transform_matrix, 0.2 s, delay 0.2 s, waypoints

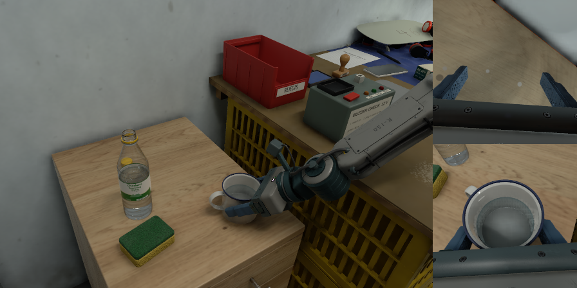R 294 -710 41, 37 -67 -64, -87 -49 0, 81. L 711 238 438, 45 0 -89, 44 -87 22, 110. Camera 658 -304 569, -47 -67 -58, -83 55 5
right matrix: 0.310 -0.874 0.375 0.294 -0.562 -0.486 -0.669 -0.710 0.767 -0.003 -0.642 0.041; gripper: 0.081
left matrix: 0.779 0.439 0.447 0.711 0.490 -0.871 0.001 0.238 0.390 0.219 -0.894 0.438; gripper: 0.110

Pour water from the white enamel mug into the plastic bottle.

right matrix: 0.301 -0.878 0.372 0.293 -0.571 -0.478 -0.667 -0.709 0.764 -0.012 -0.646 0.041; gripper: 0.071
left matrix: 0.779 0.439 0.448 0.711 0.491 -0.871 0.000 0.237 0.391 0.220 -0.894 0.438
